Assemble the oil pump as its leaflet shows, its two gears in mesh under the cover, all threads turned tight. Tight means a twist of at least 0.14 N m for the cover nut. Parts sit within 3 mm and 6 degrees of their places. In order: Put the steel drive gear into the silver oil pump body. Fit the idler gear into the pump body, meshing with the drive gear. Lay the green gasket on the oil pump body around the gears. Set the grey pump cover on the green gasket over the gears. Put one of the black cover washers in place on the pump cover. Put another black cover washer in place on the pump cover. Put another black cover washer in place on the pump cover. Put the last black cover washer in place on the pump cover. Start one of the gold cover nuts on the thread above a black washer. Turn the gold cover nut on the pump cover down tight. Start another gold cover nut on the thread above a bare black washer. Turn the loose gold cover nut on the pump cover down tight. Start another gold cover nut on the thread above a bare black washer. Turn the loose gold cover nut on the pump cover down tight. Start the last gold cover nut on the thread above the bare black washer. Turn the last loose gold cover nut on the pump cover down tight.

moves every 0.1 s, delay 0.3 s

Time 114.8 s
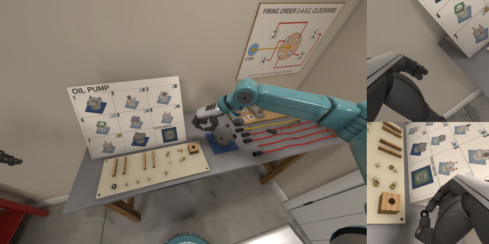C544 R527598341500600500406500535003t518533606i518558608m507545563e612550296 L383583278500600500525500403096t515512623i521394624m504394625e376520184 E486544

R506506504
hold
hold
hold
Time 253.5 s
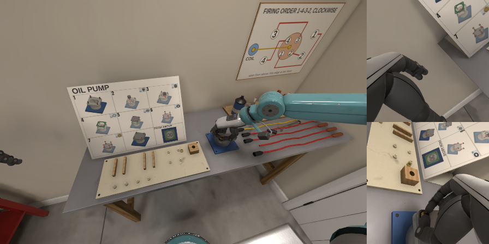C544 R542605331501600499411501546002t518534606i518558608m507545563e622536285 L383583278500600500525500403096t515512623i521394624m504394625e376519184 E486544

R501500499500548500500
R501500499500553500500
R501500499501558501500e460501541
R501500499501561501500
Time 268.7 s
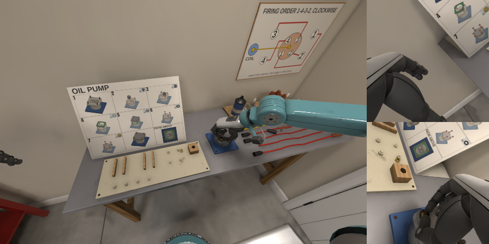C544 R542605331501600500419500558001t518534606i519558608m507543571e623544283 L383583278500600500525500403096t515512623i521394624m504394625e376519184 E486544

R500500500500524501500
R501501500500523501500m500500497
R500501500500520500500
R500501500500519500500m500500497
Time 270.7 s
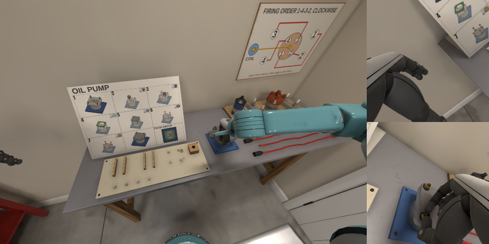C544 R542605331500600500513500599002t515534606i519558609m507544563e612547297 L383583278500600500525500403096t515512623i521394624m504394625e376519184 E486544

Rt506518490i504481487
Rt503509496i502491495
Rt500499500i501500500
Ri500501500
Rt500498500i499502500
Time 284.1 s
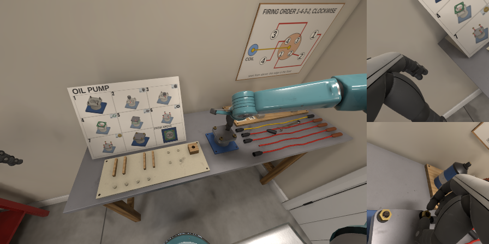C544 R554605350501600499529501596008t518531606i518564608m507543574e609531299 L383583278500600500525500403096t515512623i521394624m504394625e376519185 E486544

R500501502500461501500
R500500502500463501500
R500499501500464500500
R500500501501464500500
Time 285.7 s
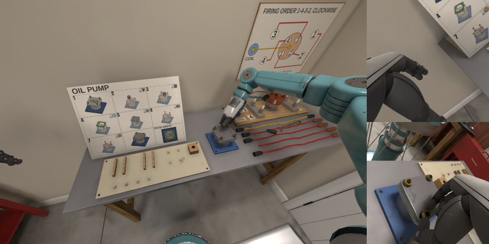C544 R552605350499600501432500427008t518531606i518564608m507543574e595541309 L383583278500600500525500403096t515512623i521394624m504394625e376519184 E486544

R502500499500443499500t500502500i500498500e480491505
R501500500500460499500t500505500i500495500
Ri500495500
R501500500i501495500
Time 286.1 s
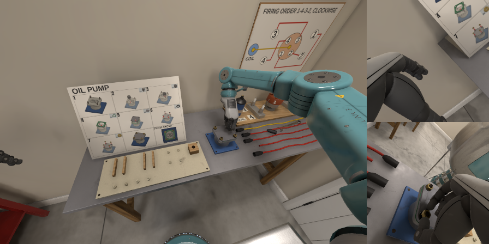C544 R552605349499600500519501402008t518531606i518564608m507543574e578539316 L383583278500600500525500403096t515512623i521394624m504394625e376519185 E486544

R501500500500500500500t500497500i501495500
Rt501501498i501497498
R500500500500501500500t501506496i501494496m500500497
R500501501500519500500t501511494i501491493
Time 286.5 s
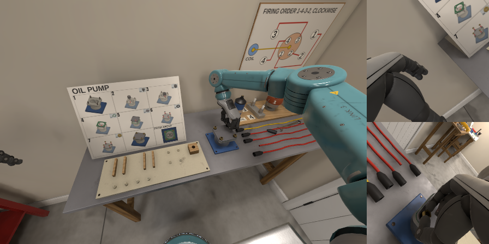C544 R553605349499600500543500410002t517534607i518559608m507543574e577538316 L383583278500600500525500403096t515512623i521394624m504394625e376519184 E486544

R499500501500541500500t501510495i502491494m500500497
R500500501500554500500t501511496i502489495m500500497e518505495
R500500501500558500500i502489495m500500497
R500500501500558500500m500500497
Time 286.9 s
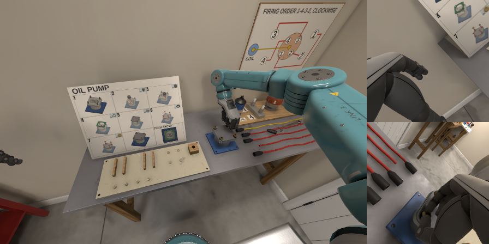C544 R553605349499600500526500404001t517535605i518557607m507543571e577539316 L383583278500600500525500403096t515512623i521394624m504394625e376519184 E486544

R500500501500558500500t502510495m500500497e544500482
R501500502500558500500
R501500502500558500500m500500497e548493470
R501500501500558501500
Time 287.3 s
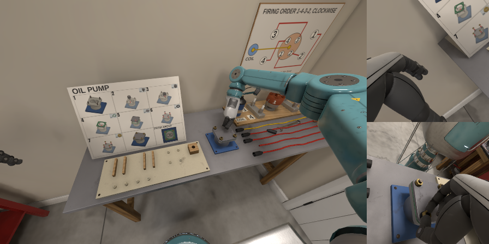C544 R552605350500600501447501415000t517535606i518557608m507543567e588541312 L383583278500600500525500403096t515512623i521394624m504394625e376519185 E486544

R502500501500557501500
R502500501501553501500i502490494m500501498e534494468
R502500501501547500500
R502500500500543500500
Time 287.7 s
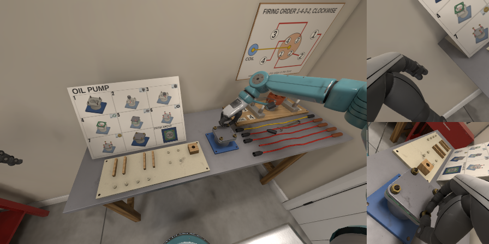C544 R553605351501600500402501482000t518535606i518557608m507543564e607539301 L383583278500600500525500403096t515512623i521394624m504394625e376519185 E486544

R502500500500539500500
R501500500500536501500
R501500499500535501500e506502492
R501500499500537500500e504508495
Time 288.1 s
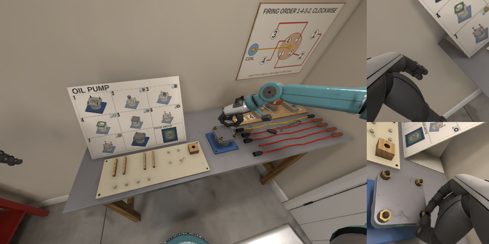C544 R553605351501600500412502547001t518535606i518557608m507544563e619537290 L383583278500600500525500403096t515512623i521394624m504394625e376519185 E486544

R501500499500540500500
R501500500501543500500
R501500500501547500500
R501500499501552500500
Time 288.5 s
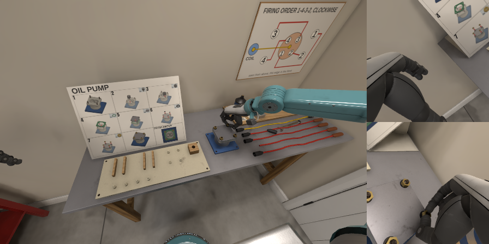C544 R554605350501600499453501589001t518535606i518557608m507544563e621538287 L383583278500600500525500403096t515512623i521394624m504394625e376519184 E486544

R501500499500556500500e470497532
R500500499500558500500
R500500499500559500500
R500499499501558500500e458503530
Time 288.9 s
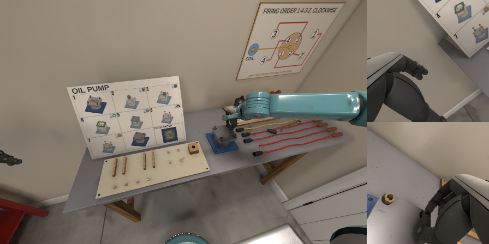C544 R554605350500600499514501599001t518535606i518557608m507544563e616538293 L383583278500600500525500403096t515512623i521394624m504394625e376519184 E486544

R500499500500558500500
R500500499500558499500e458498522
R499500499499558499500e459487518
R499500499499556500500t502508496i502491495e463479513
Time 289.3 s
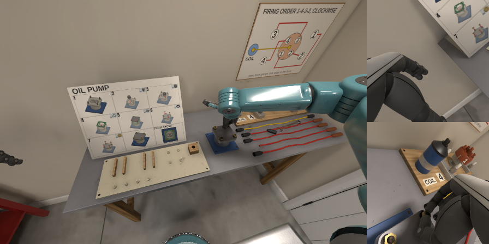C544 R554605349499600500588501548001t517535606i518557608m507544563e596539309 L383583278500600500525500403096t515512623i521394624m504394625e376519184 E486544

R500499500500538500500t501503499i501497498
Rt500499500i500501500
hold
Rt500498500i500502500
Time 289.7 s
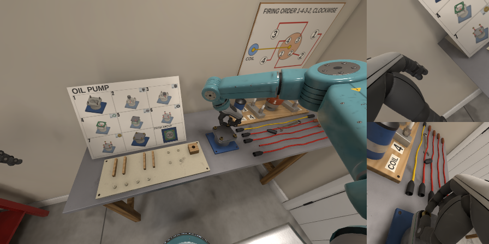C544 R553605349499600499598500481001t518534606i519557608m507544563e584535314 L383583278500600500525500403096t515512623i521394624m504394625e376519184 E486544

Rt500497500
Rt499496500i499504500
Rt499496500
R500500500500492500500t500499500i499504500m500499503e502495499
R500500501500471500500t501501500m500499506
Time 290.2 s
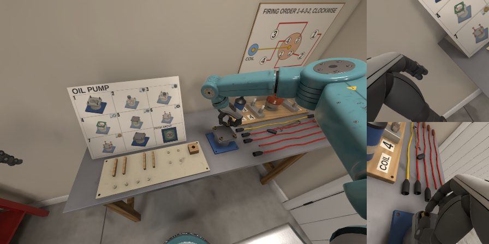C544 R553605349500600499597500475005t518532606i519559608m507544563e582534314 L383583278500600500525500403096t515512623i521394624m504394625e376519185 E486544

R501500501500452500500i500501499
R501500500500444500500t500501500m499500506e529488487
R501500500500443500500m499500506
R501500501500443501500
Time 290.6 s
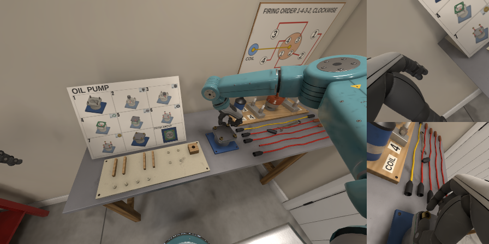C544 R554605349500600499600500492009t517529606i518564608m507543566e584532313 L383583278500600500525500403096t515512623i521394624m504394625e376519184 E486544

R501500501500443501500
R501500501500444500500
R500500501500444500500e545515465
R500500501500443500500m500500501
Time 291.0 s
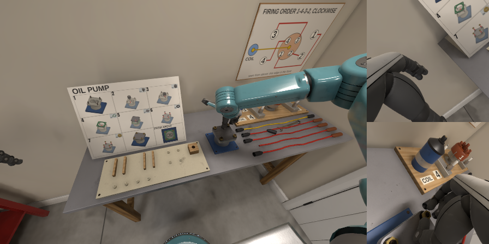C544 R554605350500600499574501567009t517530606i518564608m506543573e598529307 L383583278500600500525500403096t515512623i521394624m504394625e376519185 E486544

R501500502500446500500
R500499502500452501500
R500500502500458501500
R500500502500461501500
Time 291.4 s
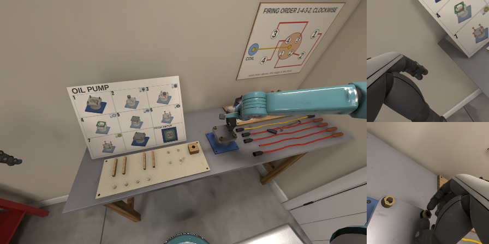C544 R554605350501600499501501600009t517530606i518564608m506543573e615533293 L383583278500600500525500403096t515512623i521394624m504394625e376519184 E486544

R500500502500464500500
R500500502500465500500
R499500501500465500500
R499500500500462500500
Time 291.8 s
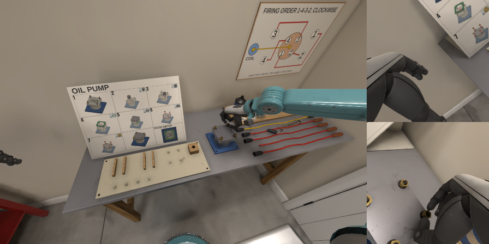C544 R554605350501600499441501581008t517530606i518564608m506543574e621535287 L383582278500600500525500403096t515512623i521394624m504394625e376519184 E486544

R499500499500460500500
R498500499500456501500
R498500499500450500500
R498500499500445500500
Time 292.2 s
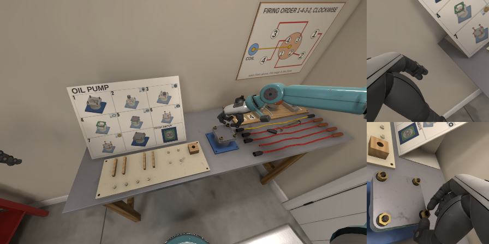C544 R554605351501600500409501542008t517530606i518564608m506543574e619536290 L383582278500600500525500403096t515512623i521394624m504394625e376519184 E486544

R498500499500443500500
R498500499500443500500e453504532
R499500499500443500500
R500500498500442499500
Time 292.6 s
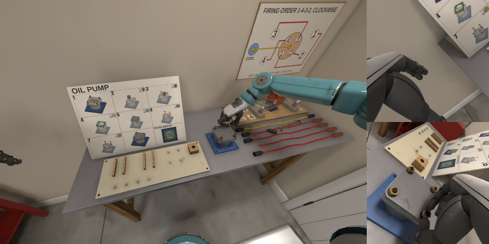C544 R553605350501600501403501474008t517530606i518564608m506543574e608540300 L383582278500600500525500403096t515512623i521394624m504394625e376519184 E486544

R500501498501442499500e457497518
R501500499501443498500
R502499500501443498500
R501500500500451499500t500504500i500496500
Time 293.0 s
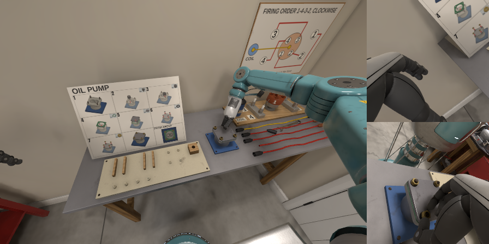C544 R552605350498600500463500407008t517530606i518564608m506543574e585542313 L383583278500600500525500403096t515512623i521394624m504394625e376519184 E486544

R501500500500472499500t500505500i500495500
hold
Rt501500500i500495500
Rt500497500i500495500
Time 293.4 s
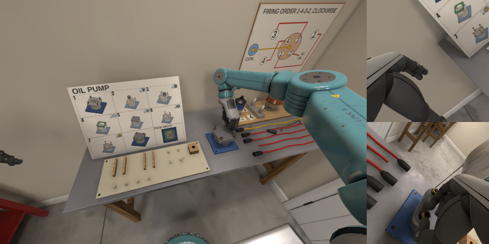C544 R553605349499600500529500404007t517531606i518563608m506543574e578541316 L383583278500600500525500403096t515512623i521394624m504394625e376519185 E486544

Ri500495500
R500500501501508500500t500503498i500498498m500501500e501498500
R499501501501529500500t501508497i501494496m500500497
R499501502500548500500t501512494i502491493
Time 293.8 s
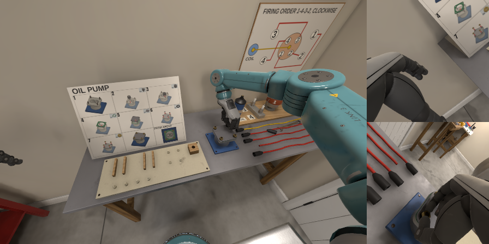C544 R553605349500600500536500407004t518532607i518558608m506543574e578540316 L383583278500600500525500403096t515512623i521394624m504394625e376519185 E486544

R500500502500556501500t501510496i502490494m500500497e525504493
R500500502500557501500t501510496i502488494m500500497
R501500502500558500500m500500497
R501501502500558500500t501510495m500500497e546499478
